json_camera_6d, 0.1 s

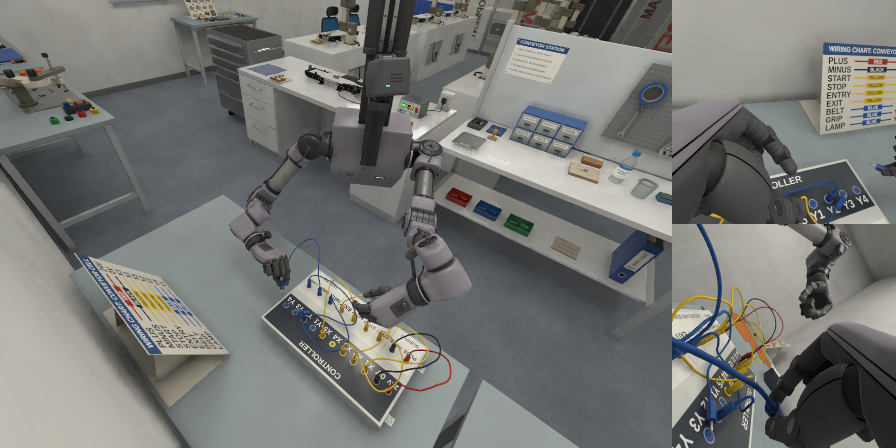R -168 181 938, 24 97 8, 76 -14 -63, 2, tips 14 34 125, 21 57 126, 5 44 65, -12 42 57, -28 40 53. L 67 192 756, -49 14 86, 68 -56 48, 11, tips 15 -28 125, 22 -65 126, 5 -44 74, -11 -40 66, -27 -38 59. Base. Camera 936, 6 -73 -68
{"right": {"position": [-0.168, 0.181, 0.938], "rotation": [0.603, -0.208, 0.770, 0.762, -0.136, -0.634], "gripper": 0.002, "thumb": [0.014, 0.034, 0.125], "index": [0.021, 0.057, 0.126], "middle": [0.005, 0.044, 0.065], "ring": [-0.012, 0.042, 0.057], "little": [-0.028, 0.040, 0.053]}, "left": {"position": [0.067, 0.192, 0.756], "rotation": [-0.548, -0.819, -0.171, 0.681, -0.556, 0.477], "gripper": 0.011, "thumb": [0.015, -0.028, 0.125], "index": [0.022, -0.065, 0.126], "middle": [0.005, -0.044, 0.074], "ring": [-0.011, -0.040, 0.066], "little": [-0.027, -0.038, 0.059]}, "base": [0.000, 0.000, 0.000]}

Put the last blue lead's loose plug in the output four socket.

{"right": {"position": [-0.169, 0.177, 0.933], "rotation": [0.693, -0.285, 0.662, 0.679, -0.053, -0.733], "gripper": 0.000, "thumb": [0.015, 0.042, 0.122], "index": [0.020, 0.048, 0.123], "middle": [0.005, 0.044, 0.064], "ring": [-0.012, 0.042, 0.058], "little": [-0.027, 0.040, 0.053]}, "left": {"position": [0.067, 0.192, 0.756], "rotation": [-0.548, -0.819, -0.171, 0.681, -0.556, 0.477], "gripper": 0.011, "thumb": [0.014, -0.028, 0.125], "index": [0.022, -0.065, 0.126], "middle": [0.005, -0.044, 0.074], "ring": [-0.011, -0.041, 0.066], "little": [-0.027, -0.038, 0.059]}, "base": [0.000, 0.000, 0.000]}
